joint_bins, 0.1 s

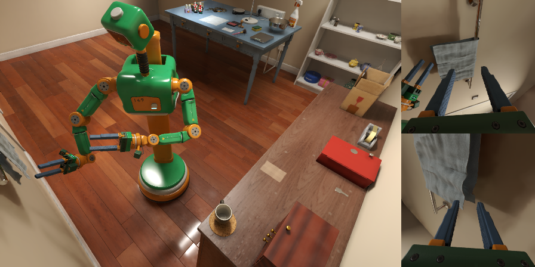R joints 28 48 -78 62 102 96 -129, 440 -388 838, 71 -36 60, 45 -43 -78, 35. L joints 41 14 -61 100 -11 4 -34, 390 -163 952, 33 -89 31, -10 29 95, 51. Torso joints 642. Camera 908 200 1554, -69 6 -72, 4 100 5

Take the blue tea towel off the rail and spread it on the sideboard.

129 129 128 129 128 127 127 111 128 128 128 128 128 128 128 164 128
